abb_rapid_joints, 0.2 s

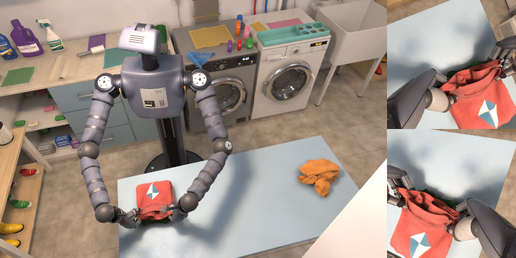R joints 62 16 -63 49 83 -90 35, 556 -75 72, -78 33 -54, 60 14 -78, 3, tips 16 39 124, 26 56 126, 3 59 126, -12 51 122, -28 52 109. L joints 52 19 -51 65 73 -90 54, 540 58 72, -68 -50 -54, -62 0 78, 0, tips 18 -42 123, 27 -56 126, 5 -55 126, -13 -48 122, -27 -50 110. Torso joints 731. Base. Camera 1075 245 1237, -66 -5 -75, 0 100 -6
T_ROB_R: MoveAbsJ [62.4,15.8,-63.1,48.9,83.5,-89.6,34.9], vmax, fine, tool0;
T_ROB_R: g_MoveTo 2.8;
T_ROB_R: Set_thumb [16.2,39.5,124.0];
T_ROB_R: Set_index [26.5,55.9,125.7];
T_ROB_R: Set_middle [3.2,58.6,125.6];
T_ROB_R: Set_ring [-12.3,50.7,121.9];
T_ROB_R: Set_little [-28.0,52.1,109.1];
T_ROB_L: MoveAbsJ [52.4,19.2,-50.9,64.9,73.4,-89.6,53.7], vmax, fine, tool0;
T_ROB_L: g_MoveTo 0.0;
T_ROB_L: Set_thumb [18.1,-41.9,122.9];
T_ROB_L: Set_index [27.1,-55.8,126.0];
T_ROB_L: Set_middle [4.6,-55.1,125.6];
T_ROB_L: Set_ring [-12.7,-48.4,121.6];
T_ROB_L: Set_little [-27.4,-50.3,109.6];
Set_torso [730.6];
Set_base [0.0,0.0,0.0];

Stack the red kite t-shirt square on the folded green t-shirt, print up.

T_ROB_R: MoveAbsJ [62.7,14.4,-63.3,45.8,83.6,-90.3,33.8], vmax, fine, tool0;
T_ROB_R: g_MoveTo 0.0;
T_ROB_R: Set_thumb [18.2,66.4,112.0];
T_ROB_R: Set_index [19.5,39.9,119.7];
T_ROB_R: Set_middle [4.5,49.4,121.5];
T_ROB_R: Set_ring [-12.3,49.8,121.9];
T_ROB_R: Set_little [-27.9,52.5,109.1];
T_ROB_L: MoveAbsJ [52.8,18.3,-50.9,62.2,73.9,-89.9,52.4], vmax, fine, tool0;
T_ROB_L: Set_thumb [18.9,-67.6,109.7];
T_ROB_L: Set_index [19.6,-38.0,117.9];
T_ROB_L: Set_middle [4.9,-45.2,120.6];
T_ROB_L: Set_ring [-12.7,-48.3,121.6];
T_ROB_L: Set_little [-27.3,-50.3,109.6];
